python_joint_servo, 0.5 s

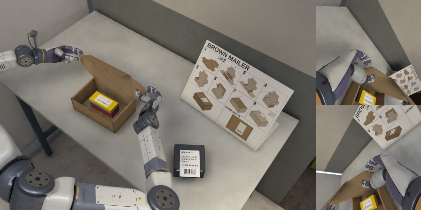R joints 57 46 -75 98 24 -21 148, 655 -80 189, 31 94 -18, 85 -35 -38, 42, tips 15 18 124, 24 75 125, 6 76 125, -10 40 66, -21 39 59. L joints 23 61 -34 101 62 -19 103, 626 278 190, 46 -87 -18, -78 -49 38, 41, tips 15 -19 124, 23 -75 126, 7 -75 126, -10 -40 66, -22 -39 60. Torso joints 727. Base. Camera -1 -675 1219, 48 38 -79, 63 -78 0
right.servo_j([0.991, 0.804, -1.312, 1.703, 0.426, -0.362, 2.582])
right.gripper.move(0.042)
right.move_thumb(0.015, 0.018, 0.124)
right.move_index(0.024, 0.075, 0.125)
right.move_middle(0.006, 0.076, 0.125)
right.move_ring(-0.010, 0.040, 0.066)
right.move_little(-0.021, 0.039, 0.059)
left.servo_j([0.404, 1.069, -0.599, 1.762, 1.076, -0.339, 1.804])
left.gripper.move(0.041)
left.move_thumb(0.015, -0.019, 0.124)
left.move_index(0.023, -0.075, 0.126)
left.move_middle(0.007, -0.075, 0.126)
left.move_ring(-0.010, -0.040, 0.066)
left.move_little(-0.022, -0.039, 0.060)
torso.move(0.727)
base.move(0.000, 0.000, 0.000)

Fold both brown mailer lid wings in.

right.servo_j([0.979, 0.759, -1.297, 1.679, 0.408, -0.383, 2.580])
right.gripper.move(0.028)
right.move_thumb(0.015, 0.026, 0.124)
right.move_index(0.024, 0.067, 0.125)
right.move_middle(0.006, 0.068, 0.125)
right.move_ring(-0.010, 0.041, 0.066)
right.move_little(-0.021, 0.039, 0.060)
left.servo_j([0.414, 1.008, -0.586, 1.753, 1.004, -0.379, 1.834])
left.gripper.move(0.023)
left.move_thumb(0.015, -0.028, 0.125)
left.move_index(0.023, -0.064, 0.126)
left.move_middle(0.007, -0.063, 0.126)
left.move_little(-0.021, -0.039, 0.060)
